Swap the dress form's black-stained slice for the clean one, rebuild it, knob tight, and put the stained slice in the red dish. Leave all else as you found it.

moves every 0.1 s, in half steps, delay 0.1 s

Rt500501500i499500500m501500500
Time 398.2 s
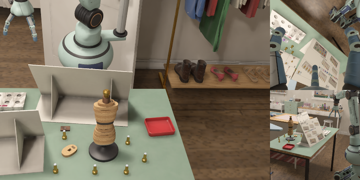C536 R390677591500600501596499529142t500418647i571541647m429541647e449598654

R507500496500508500500t500512500i490494500m510494500
R519500490500520500500
R541500480500540500500t500510499i491495499m509495499
R564500470499560498500t500507499i491495499m509495499
R577500465499574498500t500506500i490495500m510495500
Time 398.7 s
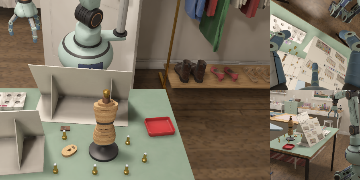C536 R396677588500600501600500508121t500431647i559534647m441534647e450597654

R583500464499582498500t500505500i490494500m510494500
R586500465499584498500t500506500i489494500m511494500
R585500468499584498500t500507500i490494500m510494500
R588500469499586498500t500508500i490494500m510494500
R590500472499586498500t500509500i490494500m510494500
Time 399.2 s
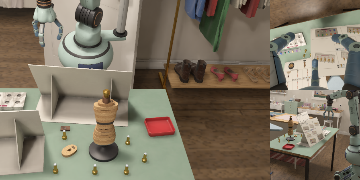C536 R419677579500600500577500437091t500441646i544525647m456525647e454597657

R589500475499584498500t500509500i490494500m510494500
R590500477499584498500t500509500i490494500m510494500
R589500479500582496500t500511500i496497500m504497500
R585500481500580496500t500512500i496497500m504497500
R569500485499566498500t500512500i497498500m503498500
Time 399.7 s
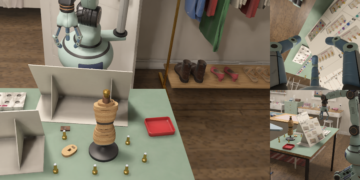C536 R444677573500600500510500401062t500457647i532518647m468518647e457596658

R548500492499546498500t500505499i491495498m509495498
R528500496499526498500t500518494i473485488m527485488
Rt500508498i491495497m509495497
Rt500499502i508505503m492505503
hold
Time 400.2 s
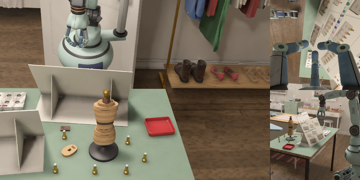C536 R453677571500600500480500402024t500474644i515508641m485508641e457597657

hold
R500496500
R500484500e499486498
R500468500e499468498
R501456497e499458498
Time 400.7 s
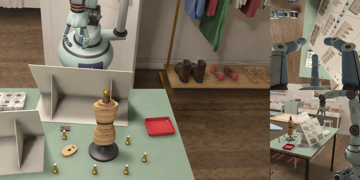C536 R453675571500600500480500402050t500467647i529516647m471516647e457596658

R501446497e500456500
R499450498e500456500
R500452500e500454500
R500456500e500454500
R502458499e500454500
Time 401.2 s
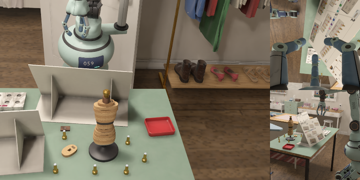C536 R453661571500600499481499402050t500467647i529517647m471517647e457584658

R500460500e499452498
R499460498e499452498
R499460498e499452498
R500472500e498452496
R499490503e498464496
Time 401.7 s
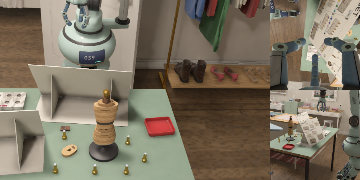C536 R453649571500600500481500402050t500467647i529517647m471517647e457571657

hold
R499504503
hold
hold
hold
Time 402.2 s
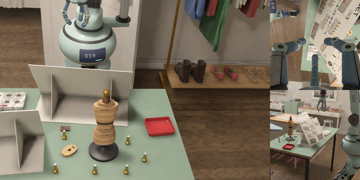C536 R453649572500600500481500402050t500467647i529517647m471517647e456567657

B503502498
B511508493
B522515487
B532522480
B540527475
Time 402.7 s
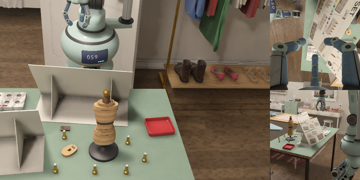C536 R455649567500600499478499402050t500467647i529517647m471517647e461567654

B545530472
B548531471
B546530472
B543529474
B536525477
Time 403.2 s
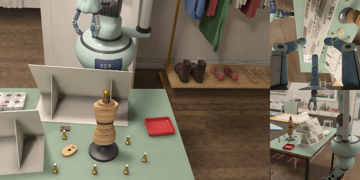C536 R467649547500600500468500405050t500467647i529517647m471517647e480566634

B528519482
B518512489
B507504496
hold
hold
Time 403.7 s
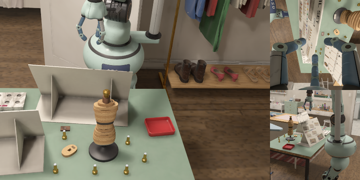C536 R472649538500600500463500407050t500467647i529517647m471517647e491566622

hold
hold
hold
hold
hold
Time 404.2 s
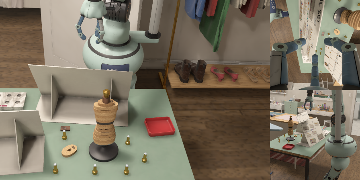C536 R471649539500600500463500407050t500467647i529517647m471517647e490566623

R504502491
R508508477500498500500
R513516457500494500500
R519520438500492500500
R524526421500490500500
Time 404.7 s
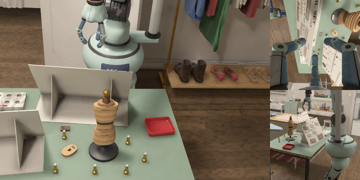C536 R474651533500600500466500406050t500467647i529517647m471517647e490567618

R526528413500490500500
R529530410499490498500
R529530411497490499500
R526526418498490501500
R525522425498488501500
